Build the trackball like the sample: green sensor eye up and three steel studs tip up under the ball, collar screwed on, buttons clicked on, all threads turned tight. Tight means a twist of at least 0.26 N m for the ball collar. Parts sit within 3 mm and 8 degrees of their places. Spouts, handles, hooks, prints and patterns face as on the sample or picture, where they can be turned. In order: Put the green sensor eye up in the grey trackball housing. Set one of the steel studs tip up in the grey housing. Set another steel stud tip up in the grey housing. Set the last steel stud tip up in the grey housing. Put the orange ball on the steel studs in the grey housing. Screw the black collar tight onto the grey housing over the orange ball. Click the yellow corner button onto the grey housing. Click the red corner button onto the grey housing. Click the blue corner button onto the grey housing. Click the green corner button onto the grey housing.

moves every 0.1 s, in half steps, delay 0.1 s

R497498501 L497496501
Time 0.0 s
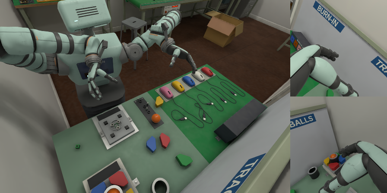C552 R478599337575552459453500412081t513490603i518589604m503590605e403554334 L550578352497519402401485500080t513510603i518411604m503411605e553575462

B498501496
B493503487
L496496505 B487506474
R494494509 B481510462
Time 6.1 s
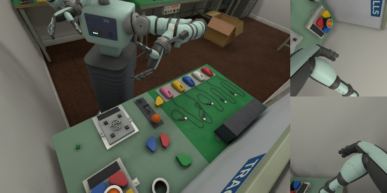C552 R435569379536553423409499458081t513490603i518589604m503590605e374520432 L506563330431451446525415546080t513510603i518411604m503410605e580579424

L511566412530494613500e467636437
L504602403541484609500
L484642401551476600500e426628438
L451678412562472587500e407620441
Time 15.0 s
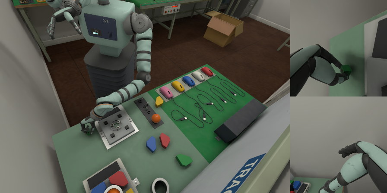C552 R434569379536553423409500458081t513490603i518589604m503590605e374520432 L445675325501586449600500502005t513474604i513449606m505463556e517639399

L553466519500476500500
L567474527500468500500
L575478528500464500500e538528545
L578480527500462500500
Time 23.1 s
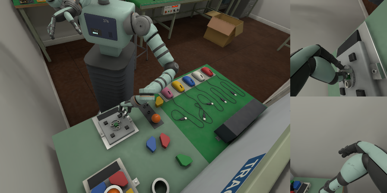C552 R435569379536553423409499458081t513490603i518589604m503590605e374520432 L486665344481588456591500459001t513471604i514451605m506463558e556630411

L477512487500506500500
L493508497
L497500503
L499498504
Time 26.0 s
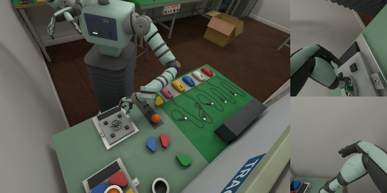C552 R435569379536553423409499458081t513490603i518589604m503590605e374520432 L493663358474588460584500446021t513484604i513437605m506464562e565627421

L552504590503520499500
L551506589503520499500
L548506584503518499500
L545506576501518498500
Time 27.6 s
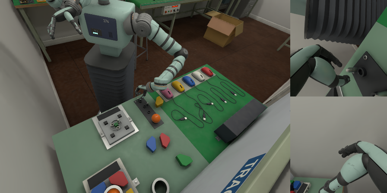C552 R435569379536553423409499458081t513490603i518589604m503590605e374520432 L510673387467589468570500429013t513478604i513443605m506463562e576624443

L499516502t500496500i500505500
L499508504t500496500i500505500
Lt499496500i500505500
Lt499496500i500506500
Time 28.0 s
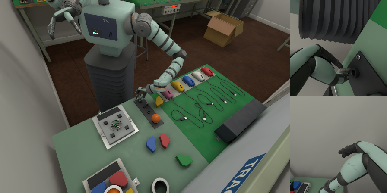C552 R435569379536553423409499458081t513490603i518589604m503590605e374520432 L510677387467589468570500429005t513474604i513449606m506463562e575625444

Lt500496500i501506500
Lt500499499i500503499
Lt501496499i501505498m500500498
Li501504498m500500497
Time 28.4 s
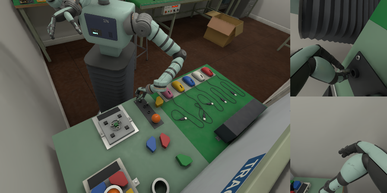C552 R435569379536553423409499458081t513490603i518589604m503590605e374520432 L510677387467589467570500429002t512473605i513452606m506463562e575625444

Lt501494499i501505499
L497494501m500500497
L497482501
L496468499
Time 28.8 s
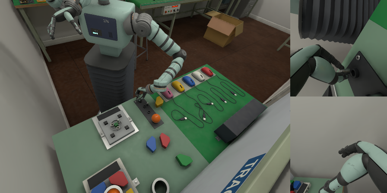C552 R435569379536553423409499458081t513490603i518589604m503590605e374520432 L510676387467589467570500429001t513472605i514452606m506463559e575625443

L482464480500506500500
L468466455500512500500
L455472435500516500500
L445478422500520500500
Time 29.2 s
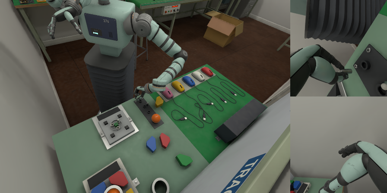C552 R435569379536553423409499458081t513490603i518589604m503590605e374520432 L506669380465589470566500424001t513472605i514452606m506463558e572624430

L443478417500520500500
L443478417498520499500
L444478419498520499500
L443476421498520499500
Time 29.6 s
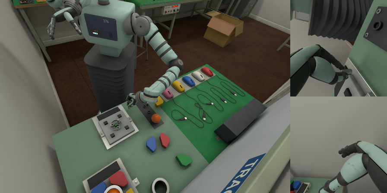C552 R435569378536553423409499458081t513490603i518589604m503590605e374520432 L493666361461589476553500415001t513472605i514452606m506463558e558624407

L442476419498520499500
L444480419498520499500
L448492425498518499500
L454504437498514499500
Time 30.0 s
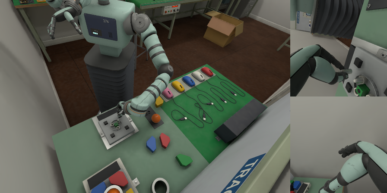C552 R435569379536553423409499458081t513490603i518589604m503590605e374520432 L481662343457589483538500408001t513472605i514452606m506463558e537619389

L473518465498508499500
L490526492
L499516502
hold
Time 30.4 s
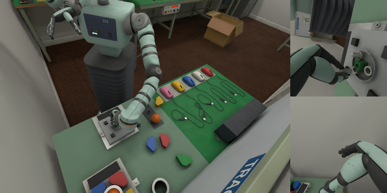C552 R434569379536553423409500458081t513490603i518589604m503590605e374520432 L476666336457589485533500406001t513472605i514452606m506463558e527618386

hold
L499498502
L497500501
L497504503501500498500
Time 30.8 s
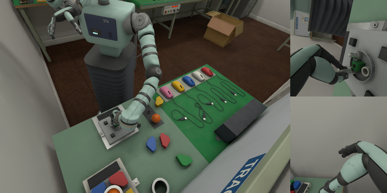C552 R435569379536553423409499458081t513490603i518589604m503590605e374520432 L476667336457589484533500406001t513472605i514452606m506463558e527618386

L498506506503500499500
L500508506
L500510504
L499510502
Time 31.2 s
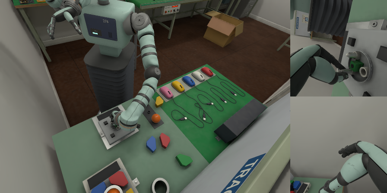C552 R435569379536553423409499458081t513490603i518589604m503590605e374520432 L476669336457589486533501406001t513472605i514452606m506463558e526619386

L499506502
L499502504
hold
hold
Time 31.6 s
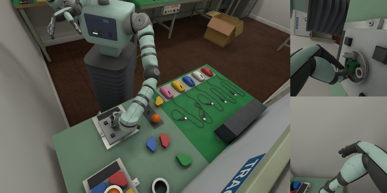C552 R435569379536553423409499458081t513490603i518589604m503590605e374520432 L476671336457589486533501406001t513472605i514452606m506463558e525620386

L499498502t501496499i500504499
Lt500499500i500501500
Lt500501500i500499500
L499498504500498500500t500501500i500499500
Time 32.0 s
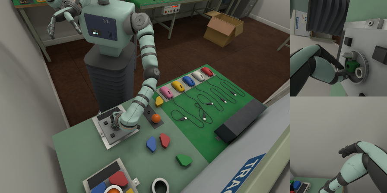C552 R435569379536553423409499458081t513490603i518589604m503590605e374520432 L476671336457589486533501406002t513472605i513451606m506463558e525619386

Lt500502500i500498500
L499494502t500503500i500497500
L499478502t500505500i499493500m500500501
L502462505500498500500t500510500i499489499m500500502
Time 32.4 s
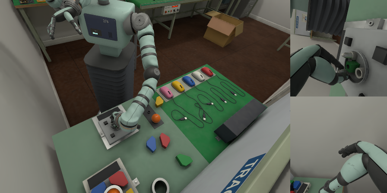C552 R435569379536553423409499458081t513490603i518589604m503590605e374520432 L476670336457589485534501406006t512475605i513449606m506463558e526619386

L517460517500490500500t500510500i499489499
L535468536500480500500t500506499m500500502
L552480549499472502500m500500502
L563494558499468502500m500500502
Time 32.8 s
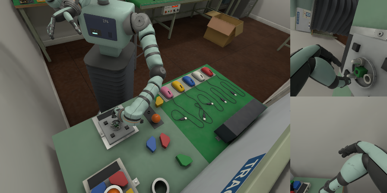C552 R434569379536553423409500458081t513490603i518589604m503590605e374520432 L481663341460589480544500410021t512484604i512438605m506463560e542621393

L566500561499464502500
L564502560501464503500
L562502559501464503500
L562502559499464502500t500500501e568502594
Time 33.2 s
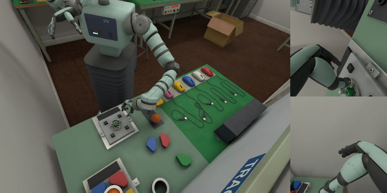C552 R435569379536553423409499458081t513490603i518589604m503590605e374520432 L496664353465589469567500426021t512484604i512437605m506463562e563623412

L564502560500464500500e560496597
L564502560500466500500
L563502558499466502500
L563502558498464499500
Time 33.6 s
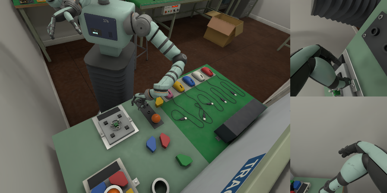C552 R435569379536553423409500458081t513490603i518589604m503590605e374520432 L511664366475588460585500447021t512484605i512437605m506463562e575621435

L561502557498466499500
L556502555500468500500
L540512540500478500500
L522520522500488500500
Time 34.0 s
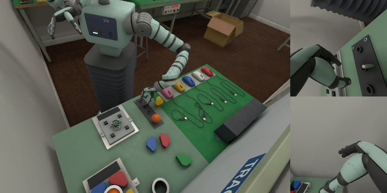C552 R435569379536553423409499458081t513490603i518589604m503590605e374520432 L524666377486588454595500470021t512484605i512437605m506463562e580617454

L507514509
L501504503
hold
hold
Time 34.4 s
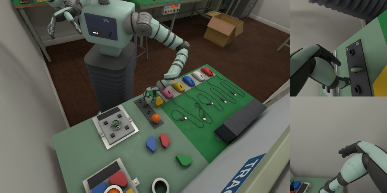C552 R435569379536553423409499458081t513490603i518589604m503590605e374520432 L526668379487588454596500473021t512484605i512437605m506463562e580617456

L499508504t500496500i500503500
L499518504t500494500i500505500
L497522503t500494500i500505500
L497524503t500494500i500506500
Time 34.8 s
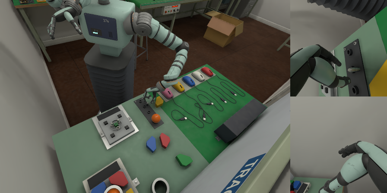C552 R435569379536553423409499458081t513490603i518589604m503590605e374520432 L526672379487588454596500473016t512480605i512440605m506463562e579620456

L499522502t500495500i500506500
L499516502t500495500i500506500
Lt500494500i501506500
Lt500494500i501506500
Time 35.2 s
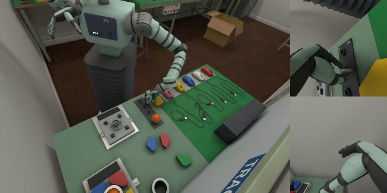C552 R435569379536553423409499458081t513490603i518589604m503590605e374520432 L526676379487588454596500473006t512474605i513447606m506463562e578622457

L497498501t500494500i501506500
Lt500497500i500504500
Lt501495498i501505498
Lm500500498
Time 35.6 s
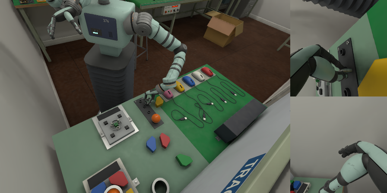C552 R435569379536553423409499458081t513490603i518589604m503590605e374520432 L526676379487588454596500473001t512471606i513450606m506463562e578622457

Lt501492498i501507498m500500497
hold
L499494504
L499480504500498500500m500500498
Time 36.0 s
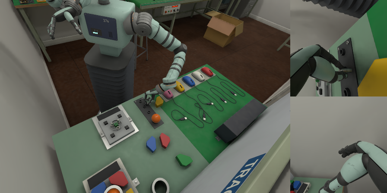C552 R435569379536553423409499458081t513490603i518589604m503590605e374520432 L526676379487588454596500473000t512470605i513451606m506463559e578622457

L494466498500496500500
L475466477500488500500
L454470454500476500500
L442478440500468500500e486524449
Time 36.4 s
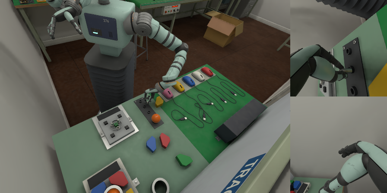C552 R435569379536553423409499458081t513490603i518589604m503590605e374520432 L523671375491588454598500480000t512470605i513451606m506463558e578621452

L434484433500464500500e474536440
L431486431500462500500e465542437
L431484431498462499500e455546435
L432486434497462501500e442552434
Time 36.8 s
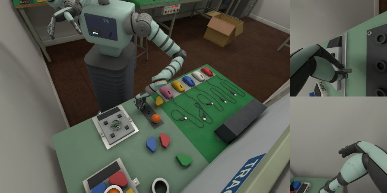C552 R435569379536553423409499458081t513490603i518589604m503590605e374520432 L509668360504588453600499507000t512470605i513451606m506463557e571629437

L432486432497460501500e432552432
L431484431498460499500e420550429
L431484431498462499500e412544430
L432486432500464500500e408536433
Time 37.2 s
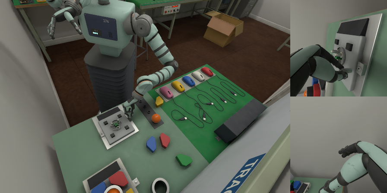C552 R435569379536553423409499458081t513490603i518589604m503590605e374520432 L495666345517588456593500536000t512470605i513451606m506463557e554640422

L436490438500466500500
L452502457498474499500
L474512479498486499500
L490510494498494499500
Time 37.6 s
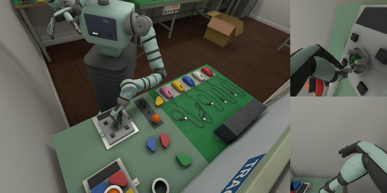C552 R434569378536553423409500458081t513490603i518589604m503590605e374520432 L484666333526588461583500555000t512470605i513451606m506463557e540644414

hold
hold
hold
L497508501501500503500
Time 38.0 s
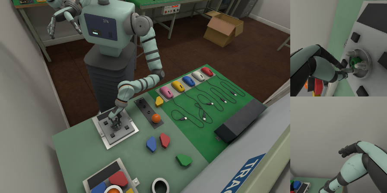C552 R435569379536553423409499458081t513490603i518589604m503590605e374520432 L484667332527588461583500556000t512470605i513451606m506463557e539644414

L497516501500500504500
L499514502
L499508504
L499504504
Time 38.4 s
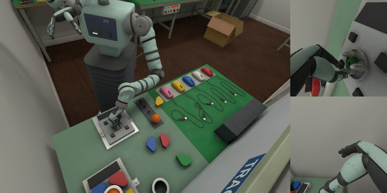C552 R435569379536553423409500458081t513490603i518589604m503590605e374520432 L483670332526588461583501556000t512470605i513451606m506463557e539645415

hold
hold
Lt502495499i501505499
L499498502502498501500t500498500i500502500
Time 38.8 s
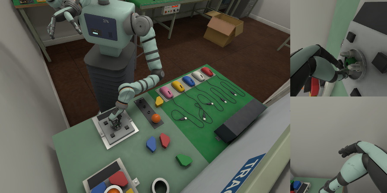C552 R435569379536553423409499458081t513490603i518589604m503590605e374520432 L483671332525588461583501556000t512470605i513451606m506463557e539645415

Lt500501500i500499500
L499498502500498500500t500501500i500499500
Lt500502499i500498499
L499494502t501502500i500497500
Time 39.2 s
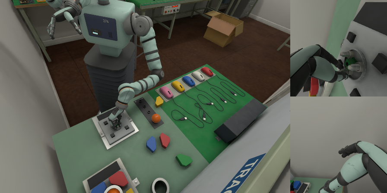C552 R435569379536553423409499458081t513490603i518589604m503590605e374520432 L483671332526589462582501558003t512472606i513449606m506463557e538645415

L499478502t500505499i499495499m500500501
L503460503t501509500i500491500m500500502
L527456513497492501500t501513499i500487499
L554464522496484505500t501516500i500484500m500500502
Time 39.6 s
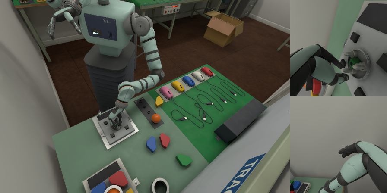C552 R435569379536553423409500458081t513490603i518589604m503590605e374520432 L484665333526589462581501558012t512478605i513443606m506463559e541644415

L581476530493478506500t500517500i500483500m499500503
L596488534491474505500t500518500i500483500
L602492536491472505500t500516499i500486499
L604494537491470505500t500510499m500500501e540504578
